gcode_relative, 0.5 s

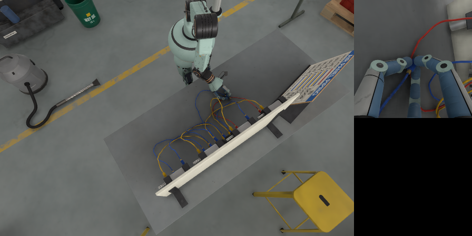R 442 -74 865, 75 32 -58, 61 -69 40, 8, tips 0 -10 144, 10 5 146, -9 12 146. Base. Camera 835 -601 2083, -35 14 -93, 55 83 -8

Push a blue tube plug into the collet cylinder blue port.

G91 G1 X0.2 Y0.1 Z3.0 A0.0 B0.0 C0.0 S0.0
